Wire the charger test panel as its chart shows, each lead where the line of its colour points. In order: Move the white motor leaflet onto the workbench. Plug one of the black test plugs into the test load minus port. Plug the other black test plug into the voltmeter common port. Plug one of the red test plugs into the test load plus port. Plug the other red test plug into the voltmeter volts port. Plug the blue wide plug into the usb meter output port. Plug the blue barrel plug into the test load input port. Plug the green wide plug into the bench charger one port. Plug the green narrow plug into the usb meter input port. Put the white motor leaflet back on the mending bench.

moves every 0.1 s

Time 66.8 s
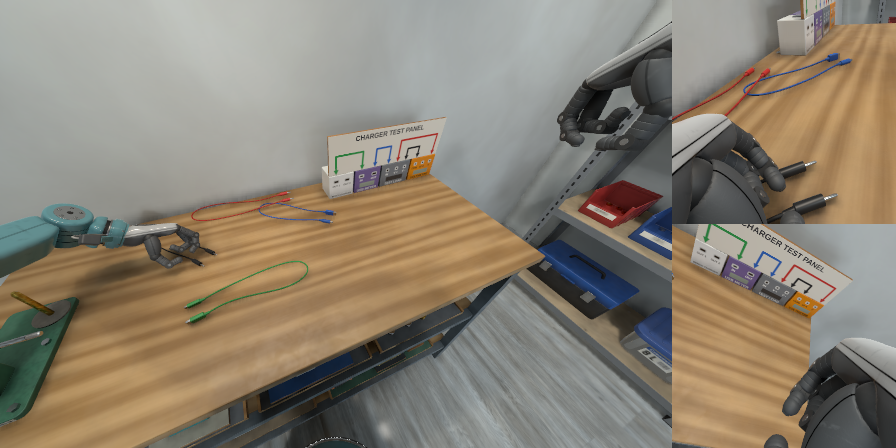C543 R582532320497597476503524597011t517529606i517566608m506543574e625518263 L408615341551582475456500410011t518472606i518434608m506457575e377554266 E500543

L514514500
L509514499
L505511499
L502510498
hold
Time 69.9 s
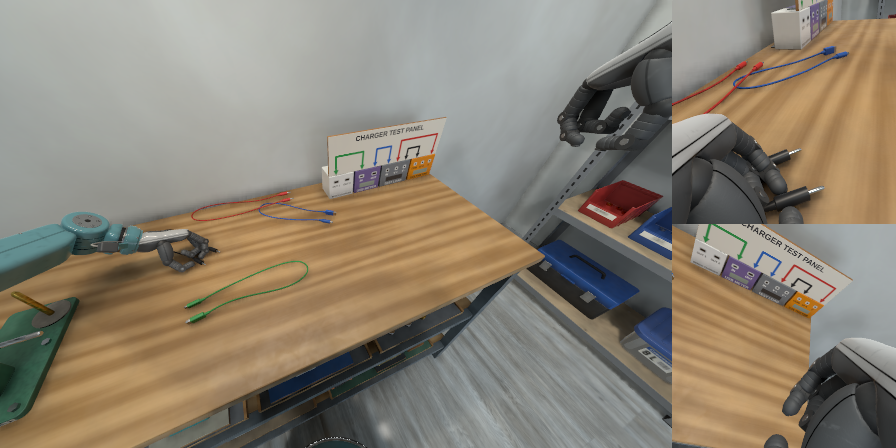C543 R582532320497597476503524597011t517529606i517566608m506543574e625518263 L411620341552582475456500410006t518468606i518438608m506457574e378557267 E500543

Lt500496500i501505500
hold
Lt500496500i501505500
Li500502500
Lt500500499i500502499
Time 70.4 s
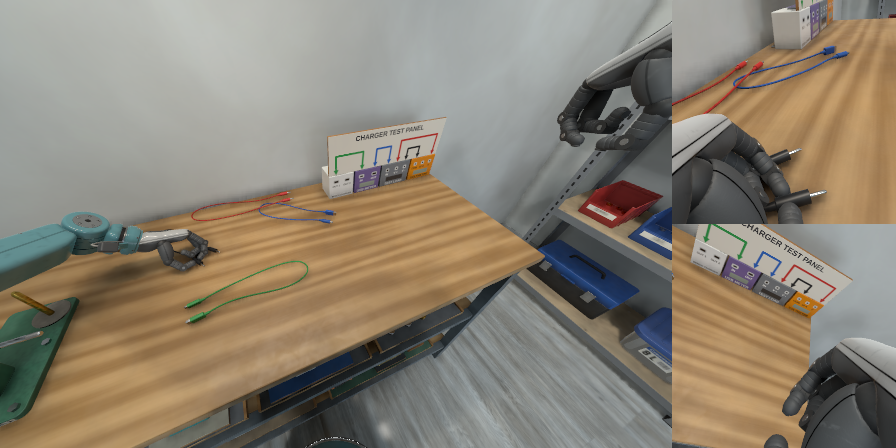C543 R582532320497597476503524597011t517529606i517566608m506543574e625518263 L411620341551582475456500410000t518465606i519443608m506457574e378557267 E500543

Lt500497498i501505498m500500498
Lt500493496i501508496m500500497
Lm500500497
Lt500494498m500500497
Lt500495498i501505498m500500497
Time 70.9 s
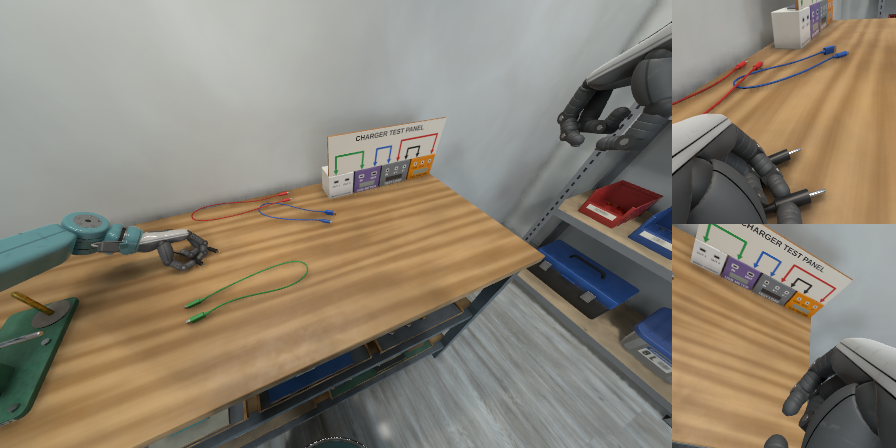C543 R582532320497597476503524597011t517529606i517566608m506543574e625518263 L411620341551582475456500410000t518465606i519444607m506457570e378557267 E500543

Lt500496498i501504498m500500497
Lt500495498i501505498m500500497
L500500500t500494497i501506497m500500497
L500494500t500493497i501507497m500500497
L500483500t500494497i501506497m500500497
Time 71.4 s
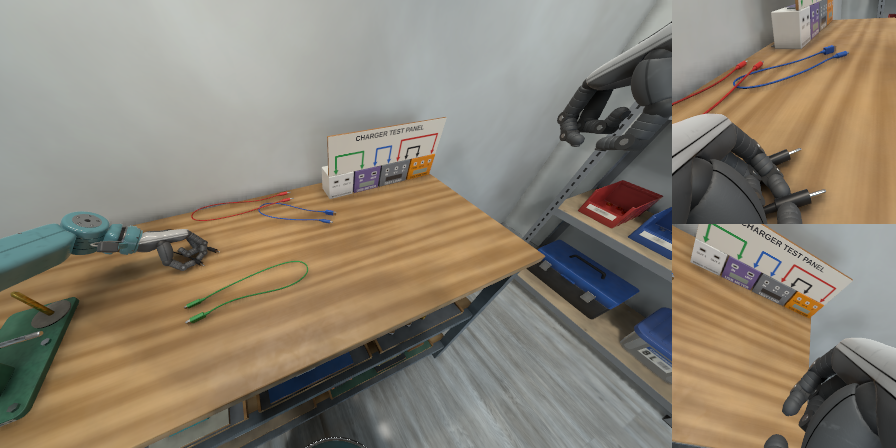C543 R582532320497597476503524597011t517529606i517566608m506543574e625518263 L411619341551582475456500410000t518465606i519444608m507457566e377556266 E500543

L500469500t500497498i501504498m500499498e493483494
L500458500
L501455502499496500500m500499499
L503458504498491501500i500503498m500499500
L504471506497486501500
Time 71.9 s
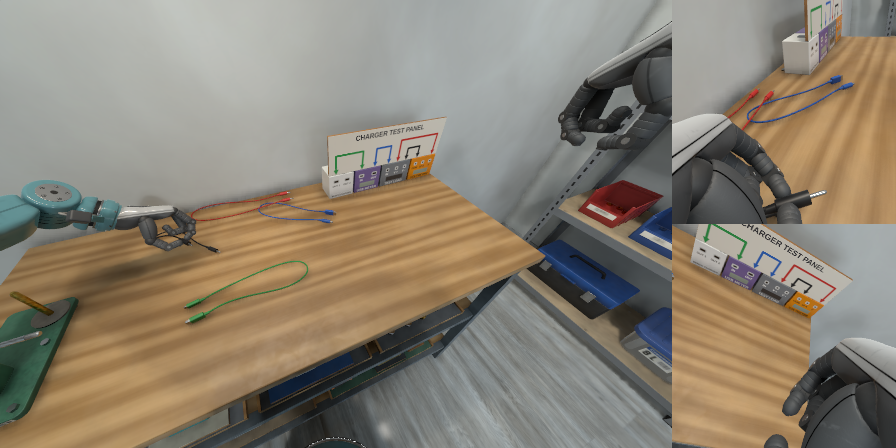C543 R582532320497597476503524597011t517529606i517566608m506543574e625518263 L412599342552582477462498408000t518465606i519444608m506455563e373547262 E500543

L505486508496483501500t501495498i501504498
L506496509495482500500i501505497
L506499509495481500500i501505498m500500499
L506499508496481500500t500497499i500503499
L506500508496481500500e499491498
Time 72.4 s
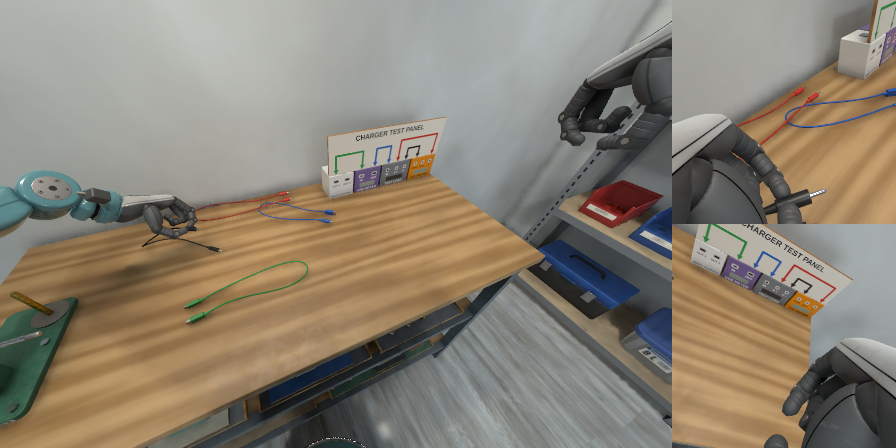C543 R582532320497597476503524597011t517529606i517566608m506543574e625518263 L415595347557581489494490401000t518465606i519444608m507455563e372544258 E500543

L506500509495481500500i501503498m500500501
L506499509495481500500
L506500508495481499500
L506499508496481499500
L506499509496481499500
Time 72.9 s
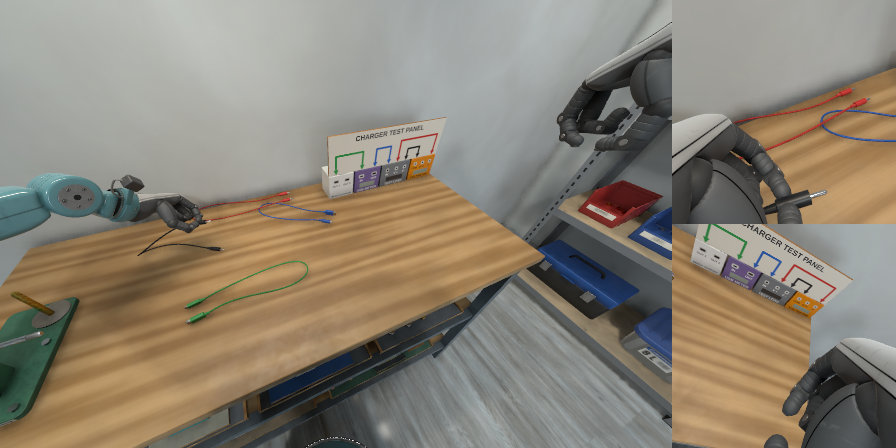C543 R582533320497597476503524597011t517529606i517566608m506543574e625518263 L418595352559581502527482406001t518465606i519444608m506455564e372540260 E500543

L506499509496481498500
L506500508496481498500
L505500508496481498500
L506499508496481497500
L507499509496481497500
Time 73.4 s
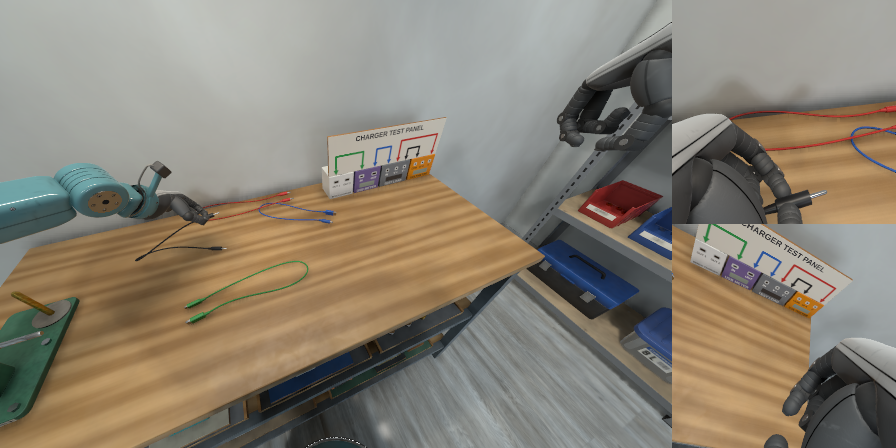C543 R582533320497597476503524597011t517529606i517566608m506543574e625518263 L421595357559579517557474422001t518465606i519444608m506455564e375539264 E500543

L507500508496481497500
L506500508497481497500e508495513
L506499508497481497500
L507499509497481496500
L507500509497481496500
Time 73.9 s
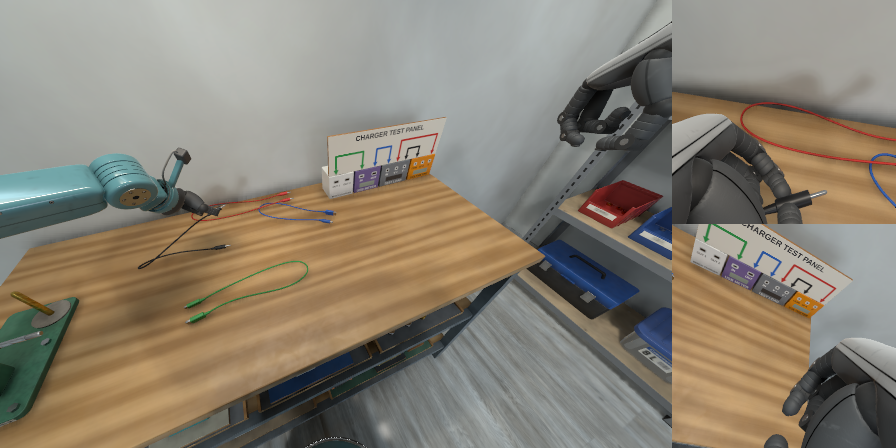C543 R582532320497597476503524597011t517529606i517566608m506543574e625518263 L424594362555577532578466447001t518465606i519444608m506455564e379537272 E500543

L507500508498481496500
L506500508498481496500
L506500508498481496500
L507499508499481496500e514496515
L508499508499481496500
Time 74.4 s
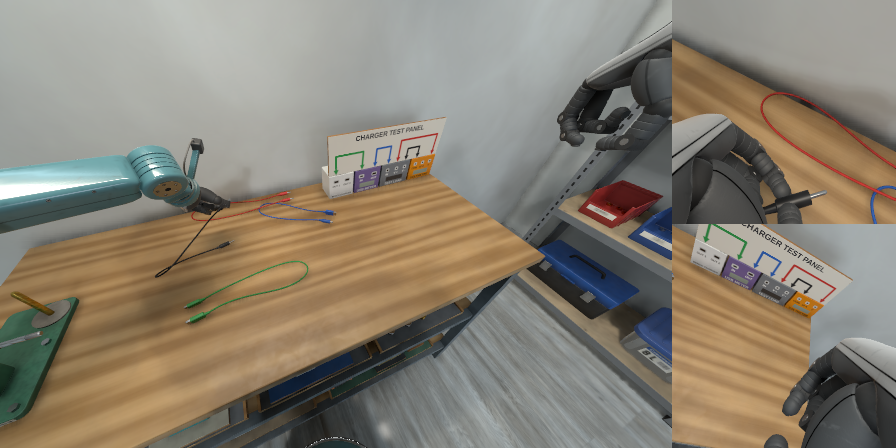C543 R582532320497597476503524597011t517529606i517566608m506543574e625518263 L427594367548575546588459475001t518465606i519444608m506455564e386537280 E500543

L507499509499481496500
L508500508499482495500
L507500508500483496500
L506500506500485497500t501497498
L505500506501488497500
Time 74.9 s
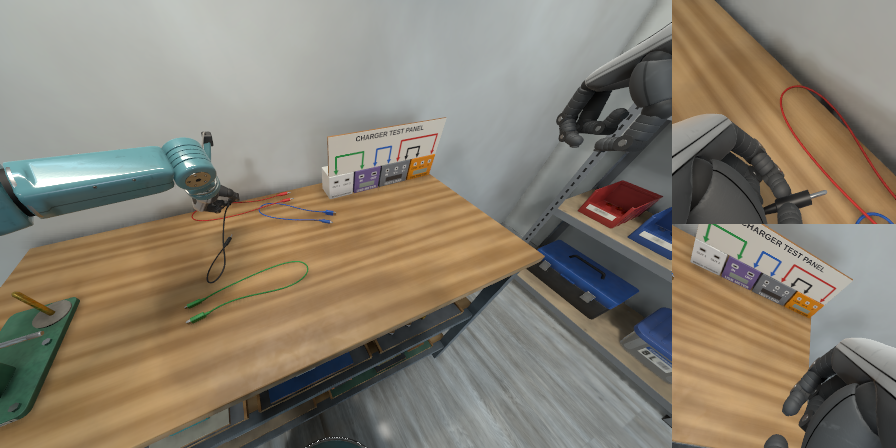C543 R582533320497597476503524597011t517529606i517566608m506543574e625518263 L431594372535572560587451507001t518465606i519444608m506455564e394537288 E500543

L504500505501489497500
L505500505501490498500e509512507
L505499505500490498500e508528506
L503500503500492498500e506529504
hold
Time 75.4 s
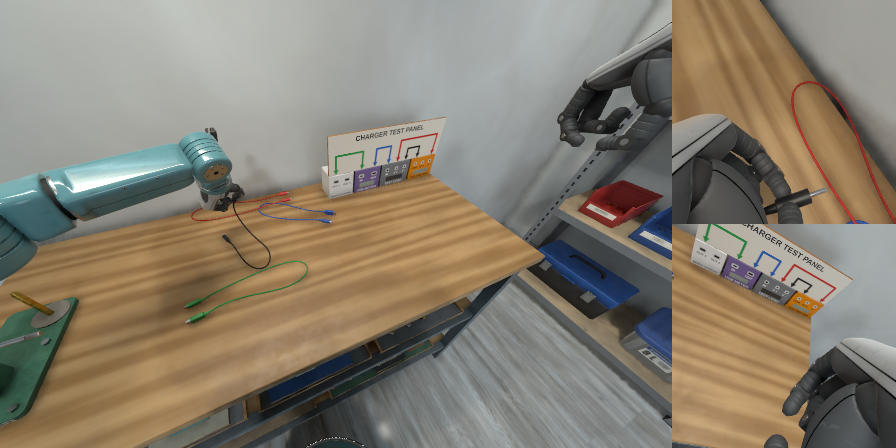C543 R582532320497597476503524597011t517529606i517566608m506543574e625518263 L432593374527570566582447522001t519465606i519444607m506455564e398546291 E500543

hold
L500500500
hold
hold
hold
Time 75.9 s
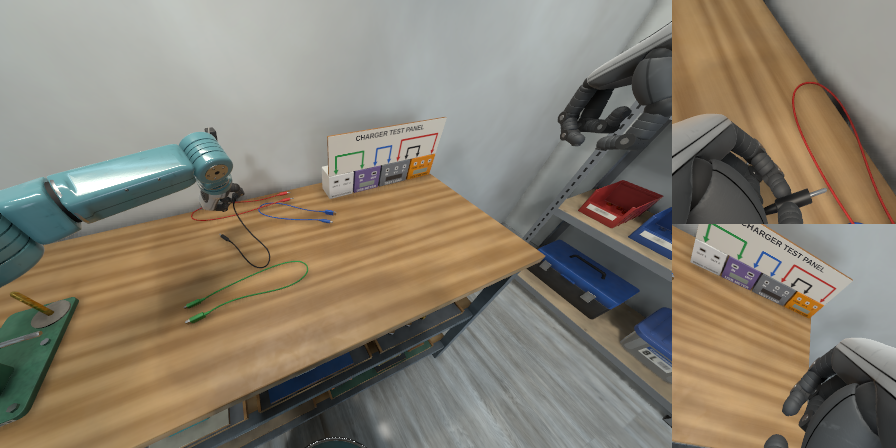C543 R581532320497597476503524597011t517529606i517566608m506543574e625518263 L432593374526569567582447522001t519465606i519444607m506455564e398546291 E500543

B500499500
B501495501
B503489502
B505482503
B506476504
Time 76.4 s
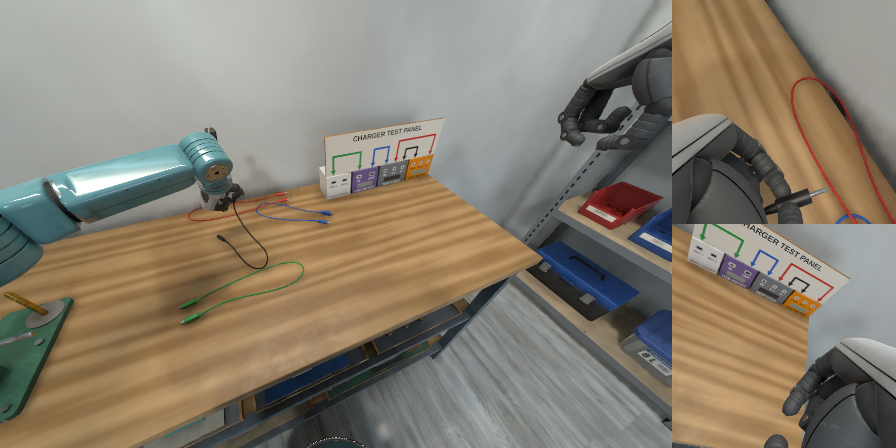C543 R582532320497597476503524597011t517529606i517566608m506543574e625518263 L432593374527569567582447522001t519465606i519444607m506455564e399546291 E500543

B507470505
B509465505
B511460506
B512455507
B513451508
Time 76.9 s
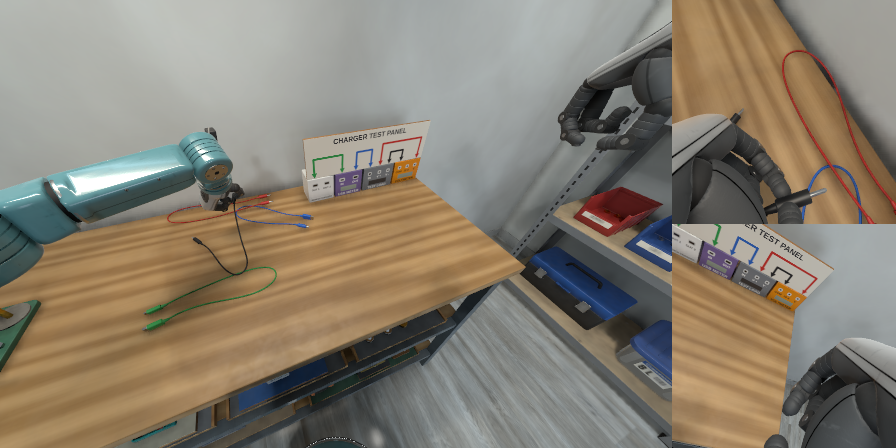C543 R582532320497597476503524597011t517529606i517566608m506543574e628518264 L432593374527569567582447522001t519465606i519444607m506455564e401546291 E500543

B513447509
B514443510
B516440510
B517437510
B517435510
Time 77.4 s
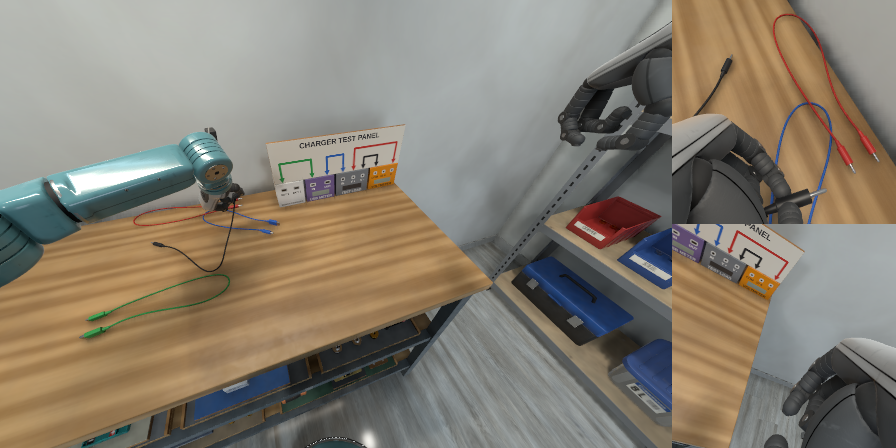C543 R582532320497597476503524597011t517529606i517566608m506543574e625518263 L432593374527569567582447522001t519465606i519444607m506455564e399546291 E500543

B517433511
B518432511
B518431511
B518431511
B518431511
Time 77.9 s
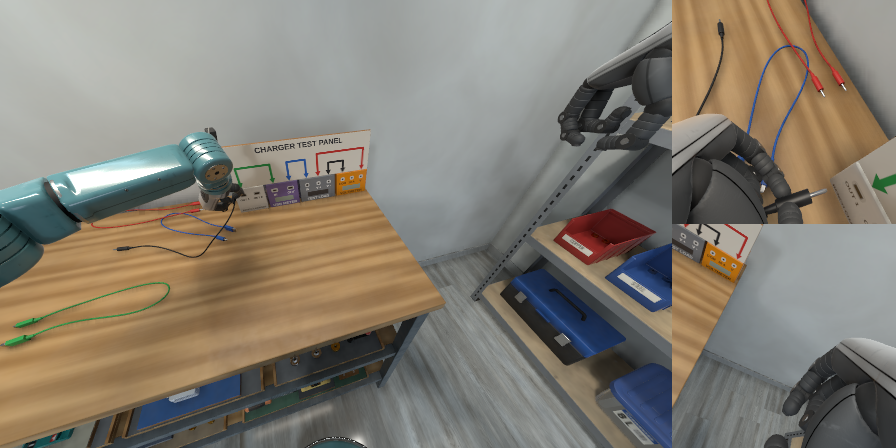C543 R582532320497597476503524597011t517529606i517566608m506543574e625518263 L432593374526569567582447522001t519465606i519444607m506455564e398546291 E500543

B518432511
B518434511
B517436511
B516438510
B515440510
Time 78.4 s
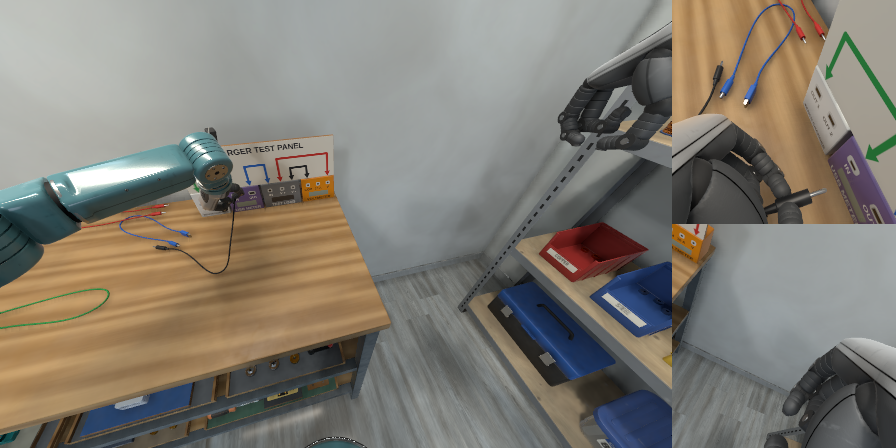C543 R582532320497597476503524597011t517529606i517566608m506543574e625518263 L432593374526569567582447522001t519465606i519444607m506455564e398546291 E500543

B515444509
B514448508
B512452508
B511457507
B510462506
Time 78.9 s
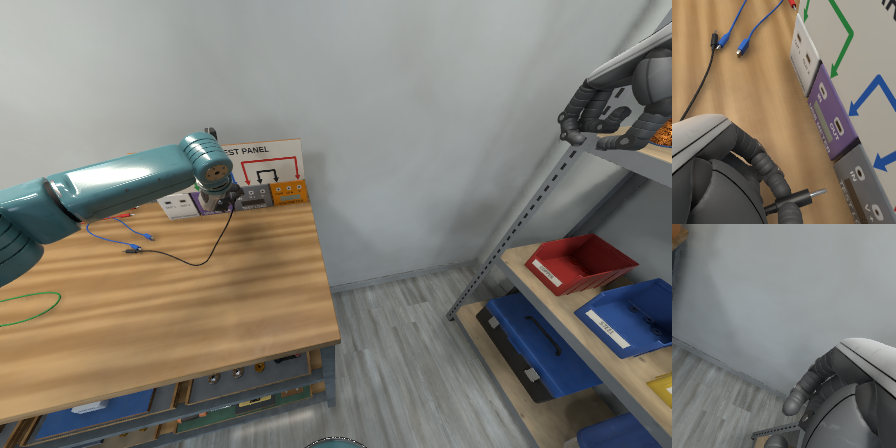C543 R581532320497597476503524597011t517529606i517566608m506543574e625518263 L432593374526569567582447522001t519465606i519444607m506455564e398546291 E500543

B508467505
B507472505
B506478504
B504484503
B502490501
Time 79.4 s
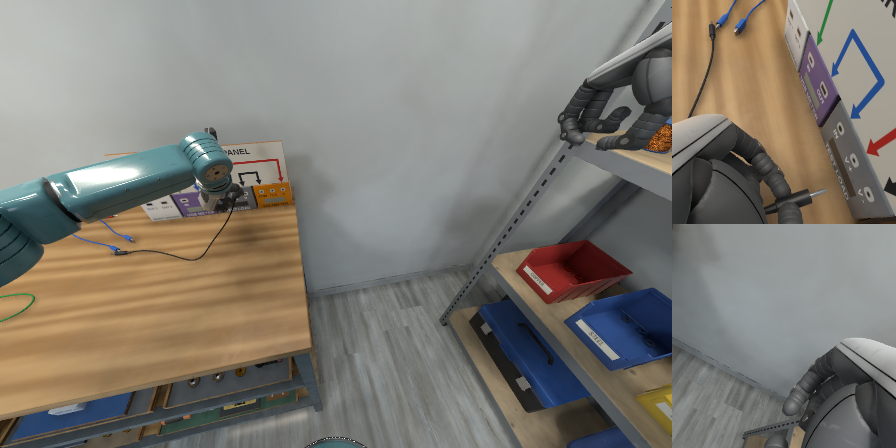C543 R581532320496597476503524597011t517529606i517566608m506543574e625518263 L432593374526569567582447522001t519465606i519444607m506455564e398546291 E500543

hold
hold
hold
hold
hold
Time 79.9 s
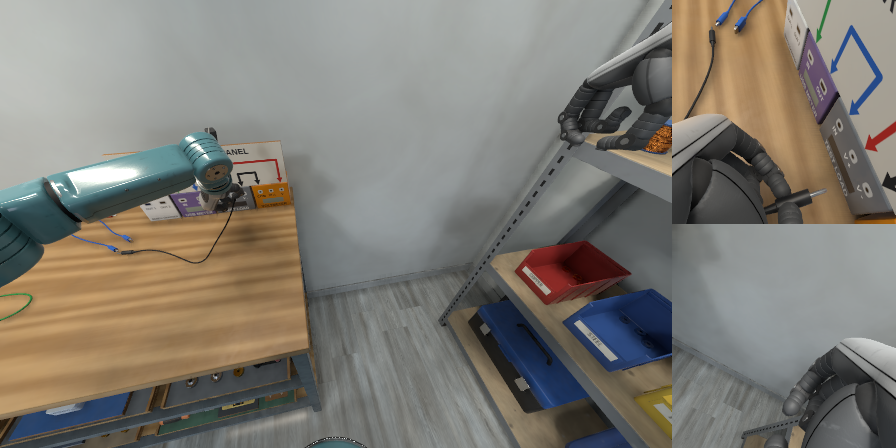C543 R582532320497597476503524597011t517529606i517566608m506543574e625518263 L432593374526569567582447522001t519465606i519444607m506455564e399546291 E500543

hold
hold
hold
hold
R490506506502497501500 L500504504
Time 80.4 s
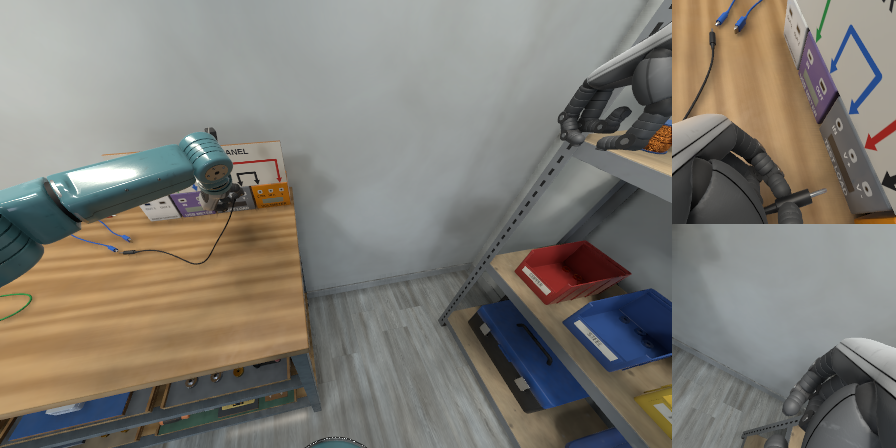C543 R582532320497597476503524597011t517529606i517566608m506543574e625518263 L432593374526569567582447522001t519465606i519444607m506455564e398546291 E500543

R479512513504494503500 L499508508
R473516517505492504500 L499511511499501500500
R471517519506491505500 L499511512
R466520521508490505500 L500510512
R462523524509489506500 L499510511
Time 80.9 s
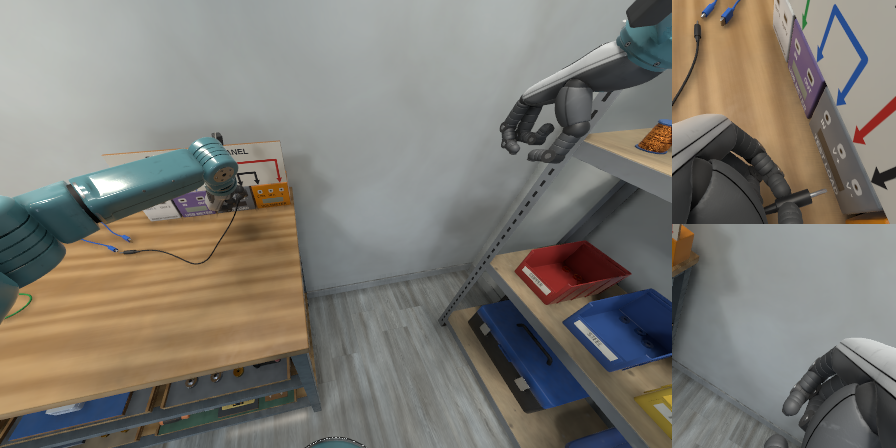C543 R567541330493599485487514598011t517529606i517566608m506543574e623521269 L432598380527570566582447522001t519465606i519444607m506455564e402549293 E500543

R460524526508488507500 L499511511499500499500
R459524527508488508500e491508516 L499511511499501499500
R459524527509489508500e490509518 L499509511
R460524526509489508500 L499508508
R460525526508489508500 L500505505
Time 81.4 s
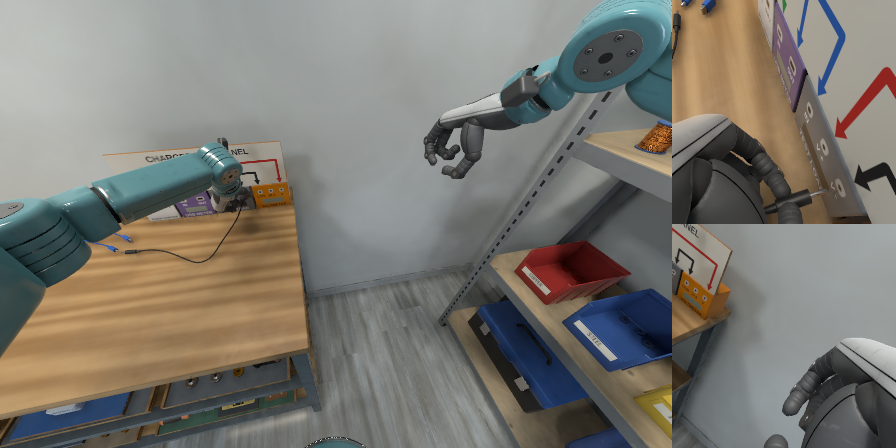C543 R547552342483598496468499595011t517529606i517566608m506543574e617527279 L431603385528570565582447522001t519465606i519444607m506455564e407551296 E500543

R460525527508489508500
R460525527509489508500
R460525527509489509500
R460525527508490509500e478520520
R460525528508490509500
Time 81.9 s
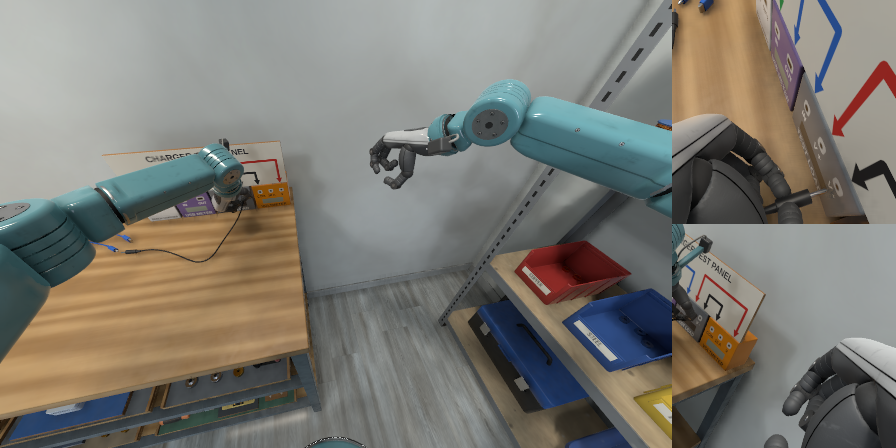C543 R523567358467594505450478584011t517529606i517566608m506543574e607537290 L432604386528570565582447522001t519465606i519444607m506455564e408551296 E500543

R460525528508490509500
R460525528507490510500
R460525528507491510500
R461525527507491510500
R466522524506492508500
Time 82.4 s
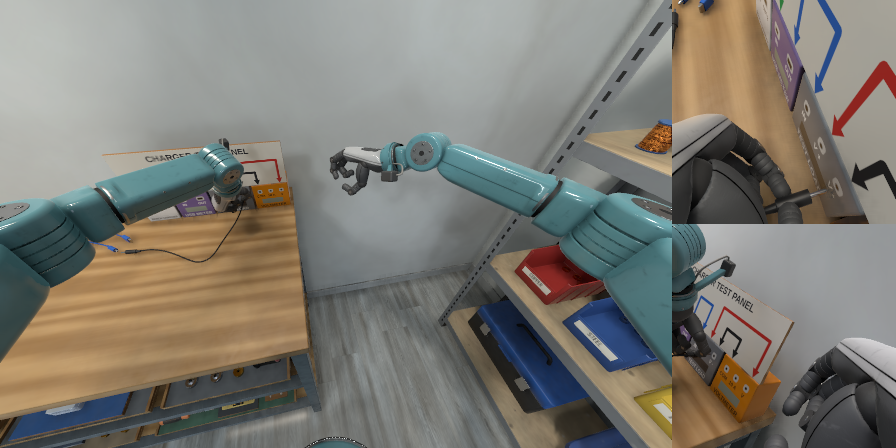C543 R501579372450586508441459569011t517529606i517566608m506543574e588553299 L432604386528570565582447522001t519465606i519444607m506455564e408551296 E500543

R472518520505494507500
R476515517505495506500
R479514515504496505500
R487509509502498503500
R495503503501499501500
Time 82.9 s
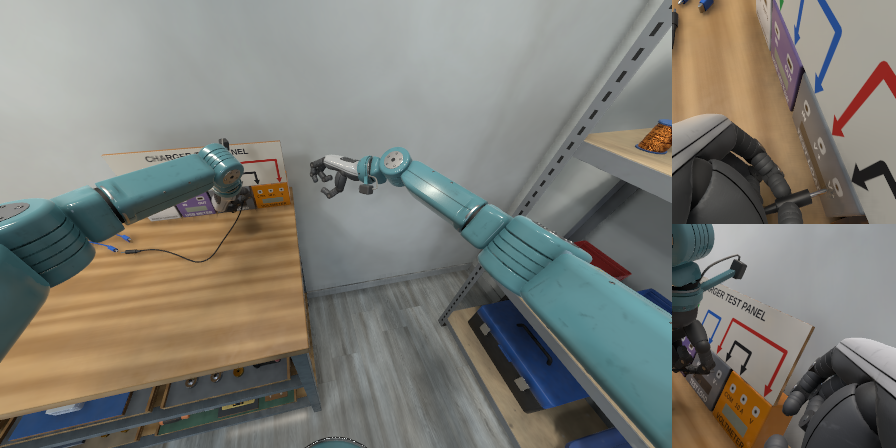C543 R488587380441580509440449561011t517529606i517566608m506543574e568563301 L432604386528570565582447522001t519465606i519444607m506455564e408551296 E500543

hold
R501500500
L499501500
L499502502499500500500
L499502504
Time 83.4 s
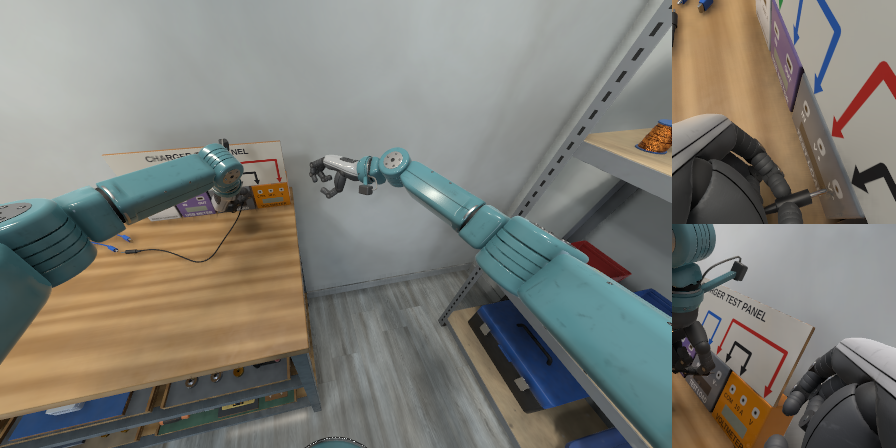C543 R488587381441580509439448561011t517529606i517566608m506543574e568563302 L431604386528571565582447522001t519465606i519444607m506455564e408551296 E500543

L500502505
L500501505
L499500505
L498500505
L499500503
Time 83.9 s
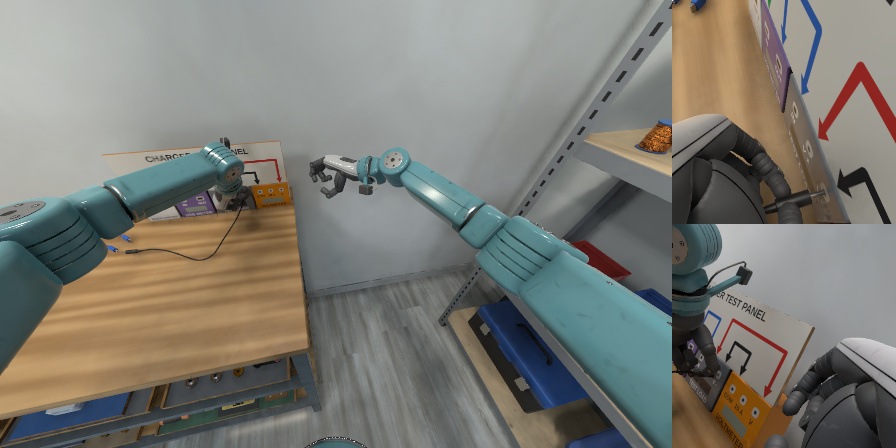C543 R488587381441580509439448561011t517529606i517566608m506543574e568563302 L431605389528571565582447522001t518465606i519444607m506455564e411552297 E500543

hold
hold
L500498501499499500500t501494498i501507496m500500501
L500497501498497500500t501489495i502511493
L500497502t501487494i502512492
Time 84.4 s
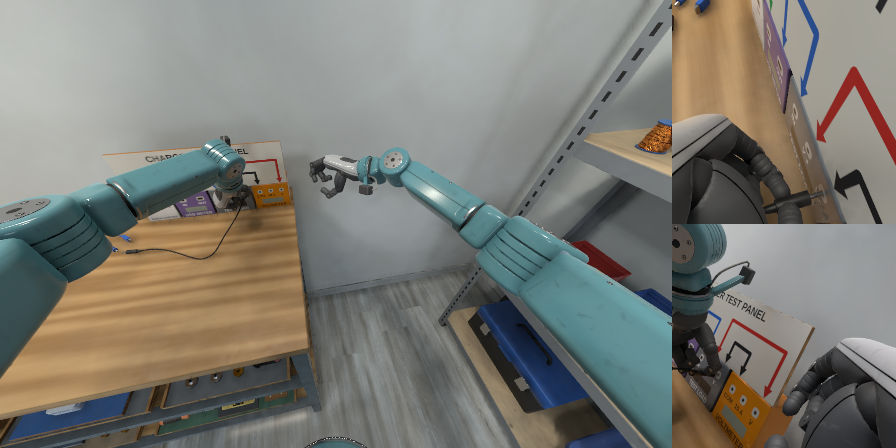C543 R488587381441580509439448561011t517529606i517566608m506543574e568563302 L431604389527572564581447525000t518465606i519445607m507455564e412551298 E500543

L499499503m500500499
L499500503t502486493i503514491
L499500504t503483491i503516489
Lt504480488i504518486m500500499
Lt504478486i505521484
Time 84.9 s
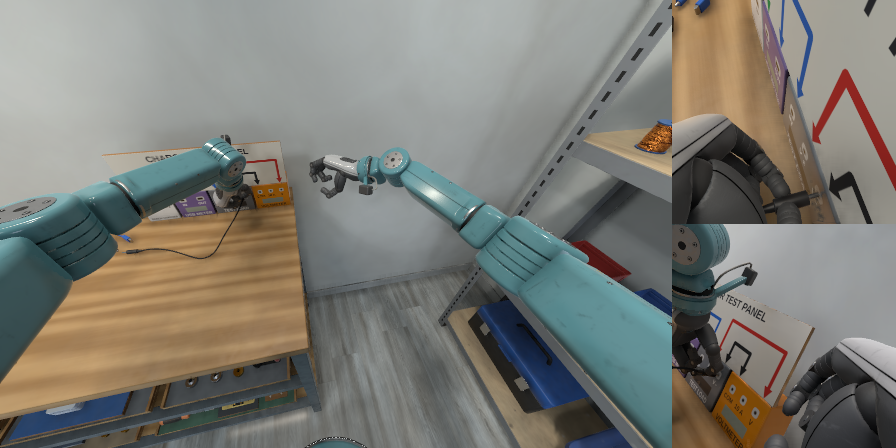C543 R488587381441580509439448561011t517529606i517566608m506543574e568563302 L431604390527572564581447525000t518465606i519444607m507455563e414551299 E500543

Lt504476484i506523482
Lt504473481i506524479
hold
hold
Lt504474481
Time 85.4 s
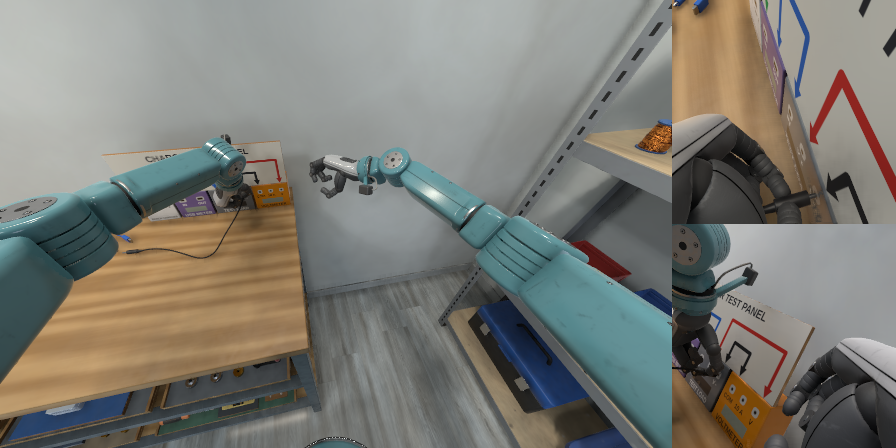C543 R488587381441580509439448561011t517529606i517566608m506543574e568563302 L430604390527572564581447525000t518464606i519444608m507455563e414551299 E500543

Lt504477484i506522482m500499499
Lt503481487i504519485m500499498
Lt503484491i504516489m500499498
L499501501500501500500t503483490i504516488m500500499
L499501502501502500500t503481487i505518485m500500501
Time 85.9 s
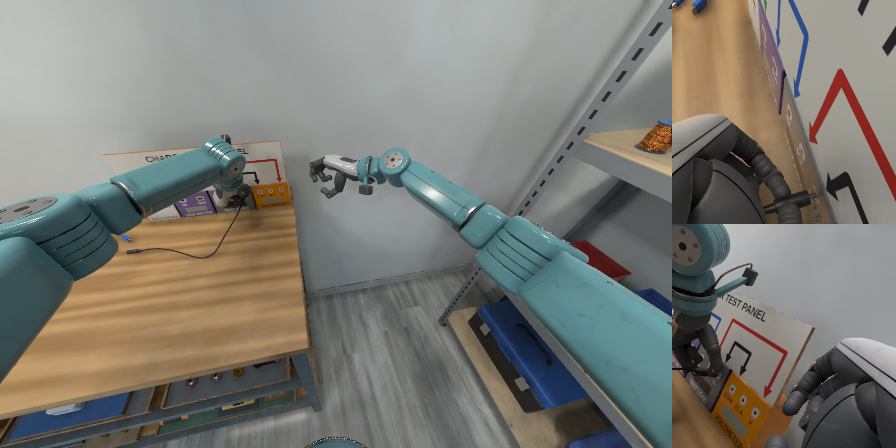C543 R488587381441580509439448561011t517529606i517566608m506543574e568563302 L430604391527572564582447524000t518464606i519445608m507454561e414551299 E500543

Lt503478485i505521483m500501501
Lt504476483i506523481
Lt504474481i506524478m500500501
hold
hold
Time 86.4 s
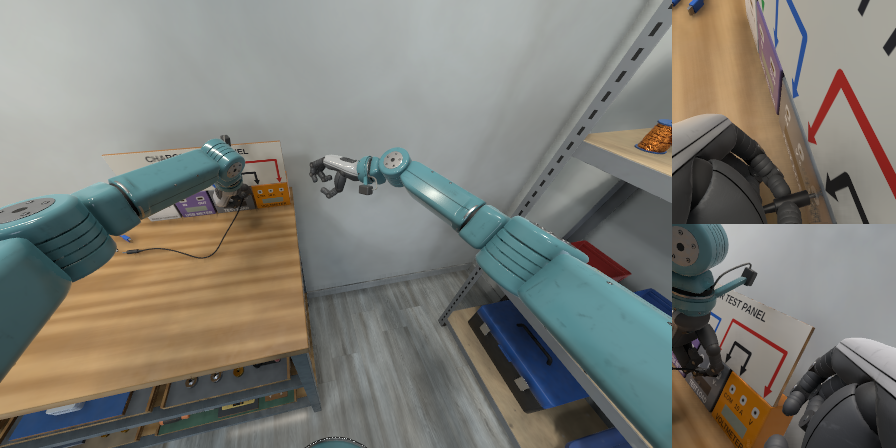C543 R488587381441580509439448561011t517529606i517566608m506543574e568563302 L430604391528571564582447523000t518464606i519444608m507455562e413551298 E500543

hold
hold
hold
L499501503
L499500504
L499500506
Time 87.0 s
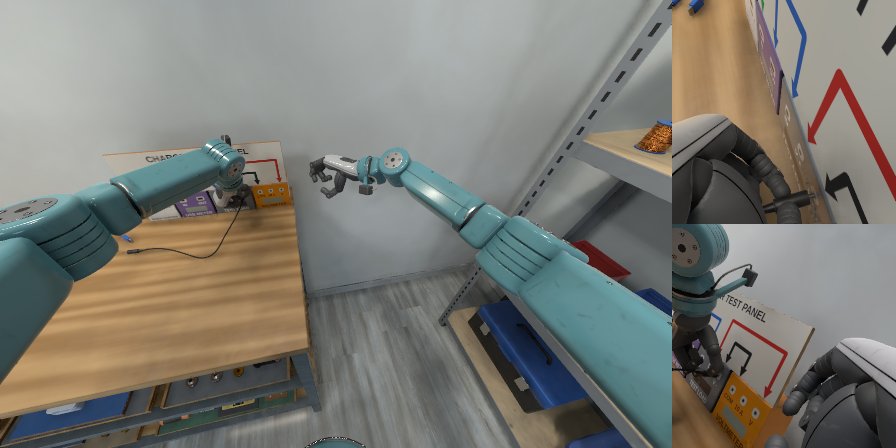C543 R488586381441580509439448561011t517529606i517566608m506543574e568563302 L430604391528571564582447523000t518464606i519444608m507454563e414551299 E500543

L499500507
L499500508
L499500508
hold
hold
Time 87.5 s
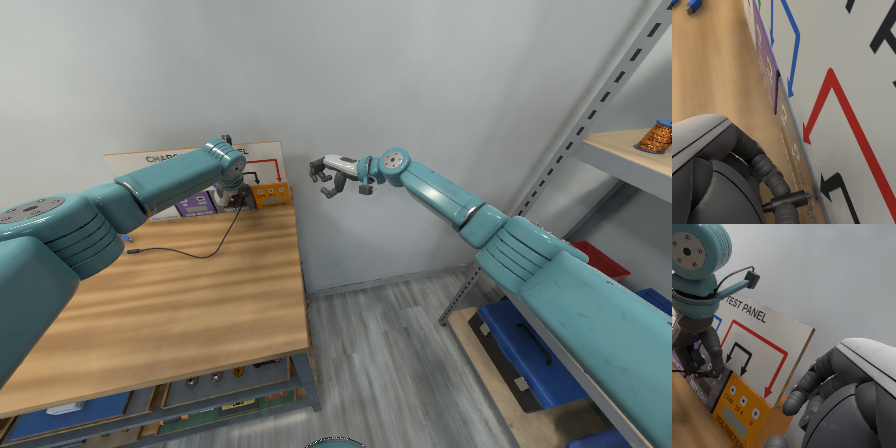C543 R488586381441580509439448560011t517529606i517566608m506543574e568563302 L430604392528572564582447524000t516463606i519444608m507454563e415552300 E500543

L499499509
L498499510
L499499508
L499499506501501500500
hold
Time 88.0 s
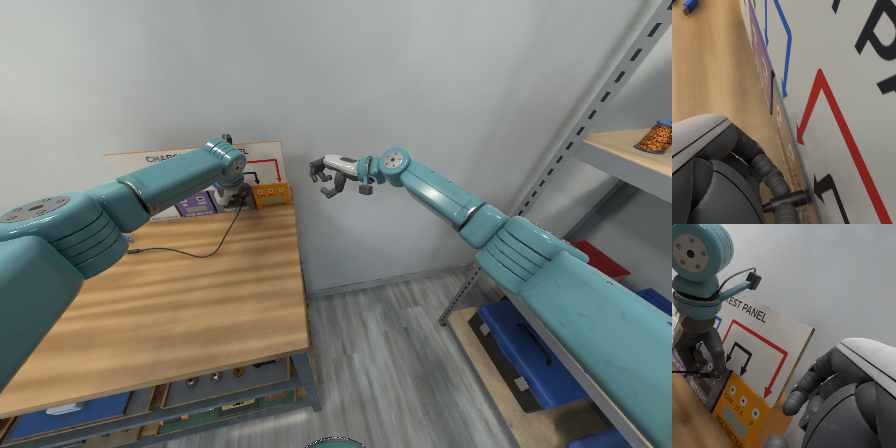C543 R488586381441580509439448560011t517529606i517566608m506543574e568563302 L430604393528572564582447523000t516463606i519444608m507454563e417552300 E500543

hold
L499499503
L500500501
L500500499
L500501497t505474480i506525479
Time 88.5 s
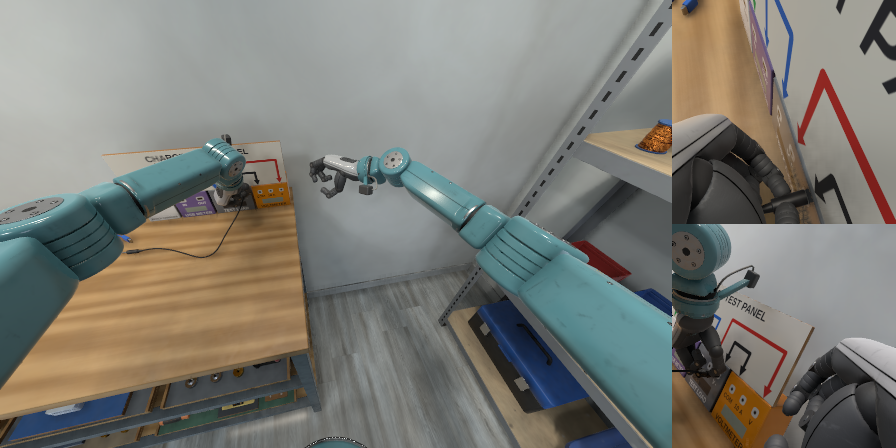C543 R488587381441580509439448561011t517529606i517566608m506543574e568563301 L430604392528571565582447523000t517464606i519444608m507454563e415552299 E500543

hold
Lt504476482i505523481
Lt504474480i506524479
hold
R500500499500501500500 Lt503479486i504520485
R501501496498503500500 L500500499t501492496i501508496
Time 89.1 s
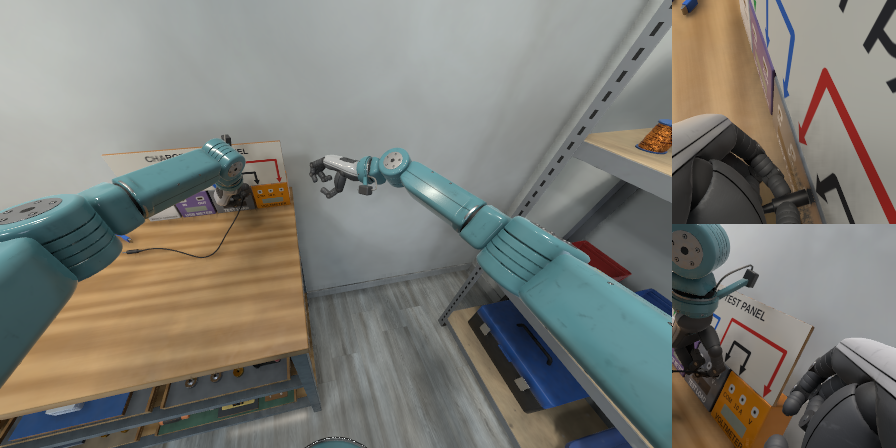C543 R488587380441580510440449561011t517529606i517566608m506543574e568563301 L430605392528571564582447522000t517464606i519444608m507454563e415552299 E500543

R503502492496506499500 Lt500501500i500499500
R504503489494508499500 L500500500t500501500
R504504488493509499500e524484500 L500500501t500502500i500498500
R504505486492510499500e523477501 L498496498t500502500i500498500
R505505484491511499500 L495489493t500505500i499493500m500501502
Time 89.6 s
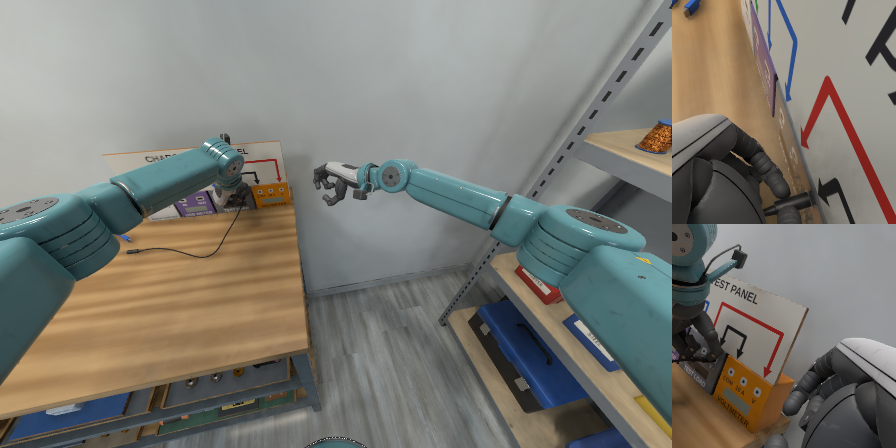C543 R491589374445583509450458576011t517529606i517566608m506543574e579557301 L429603391528571564582447523004t517467607i518442609m507454563e414551299 E500543

R506506483490511499500 L493480486500502500500t501507500i499491499m500502506e477488492
R506505483489511500500 L493475481499504500500t500504500i499494499m500502507e472485488
R505506483489512500500 L498477477499510501500m500501507e470487485
R505506484490512500500 L505482475498516501500m500500506
R506505484491512500500 L509485474498518501500
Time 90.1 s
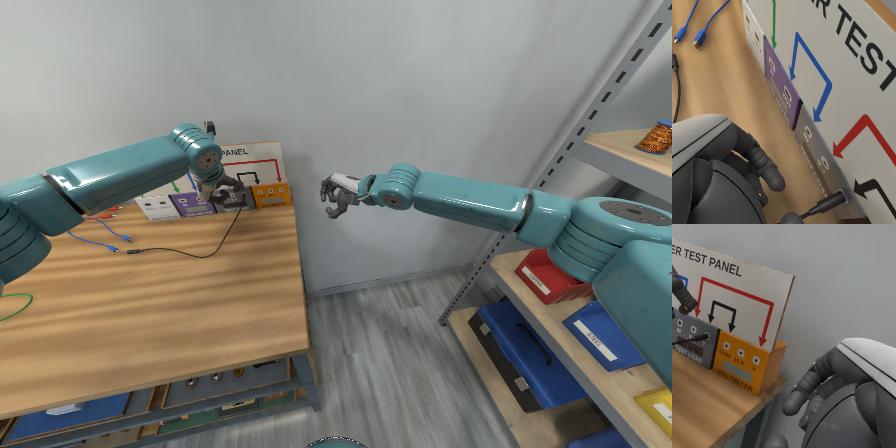C543 R494592365447584506467473591011t517529606i517566608m506543574e587553300 L429593380538573558585449509012t517472607i517434608m507457573e400546292 E500543

R506505484490512501500 L510485475498518501500t501500500
R506505485490511502500 L511486475498519502500
R506506484490511502500 L511486476498519502500
R506506484491511502500 L510487475498519502500
R506506484491511502500e507503497 L510486475499519502500
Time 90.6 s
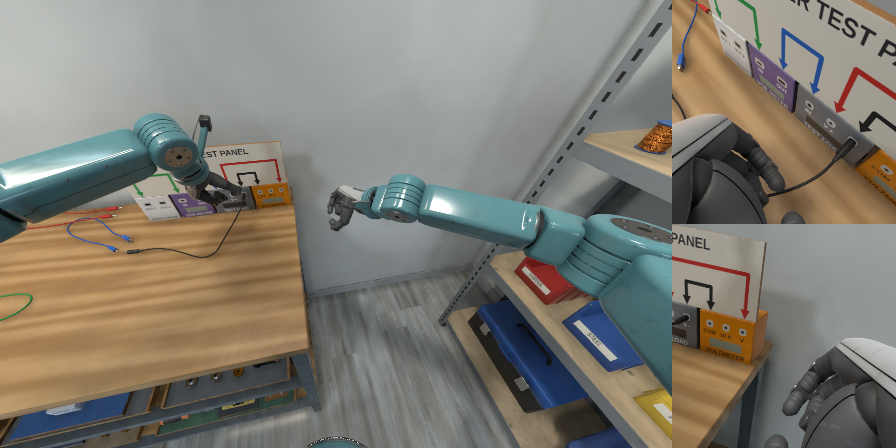C543 R497595357445583503488489599011t517529606i517566608m506543574e591557297 L436585366552576540586452481012t518472607i517434608m507457574e390543284 E500543

R505506486492509502500 L511486476499518501500e487492488
R505504489493507501500 L511486476498518501500
R504503490494506501500 L511486476499519502500
R503503491495505502500 L511487476499519502500
R501502495 L511487476499518502500
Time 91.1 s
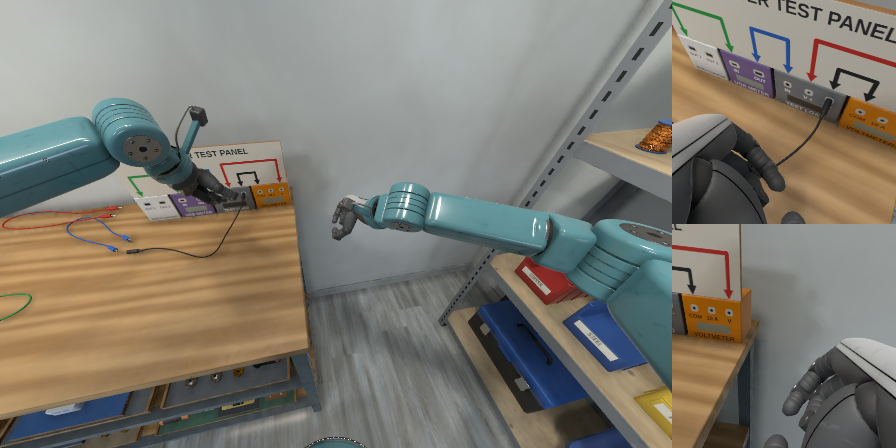C543 R499597351442582500500500600011t517529606i517566608m506543574e594558296 L442578352559578520576454454012t518472607i517434608m507457574e384539278 E500543

L512486476499518502500
R500500500 L512486476500519502500
L511487476500518502500
L510488478500516502500
L509489481500515502500
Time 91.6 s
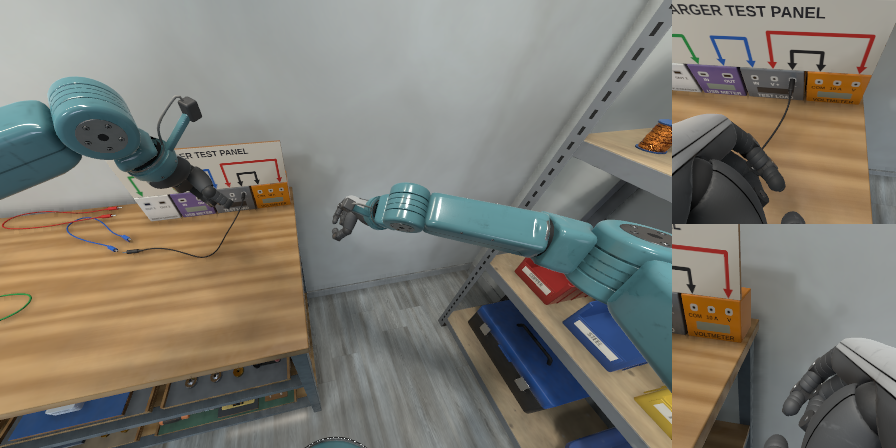C543 R499597351442582500500500600011t517529606i517566608m506543574e594559296 L448571339559581501559457432012t518472607i517434608m507457574e381537274 E500543

L508491484500513502500
L507493487500510501500e498495497
L504496492500506500500e499496498
Le500498499
L500500500
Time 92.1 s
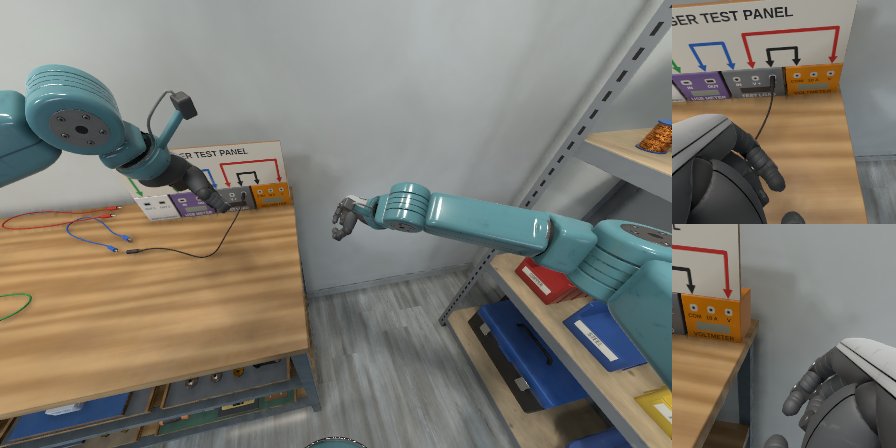C543 R499597351442582500500500600011t517529606i517566608m506543574e594559296 L450568334558582494551458425012t518472607i517434608m507457574e380536272 E500543

hold
hold
hold
R500500500 B500503501
B501510503
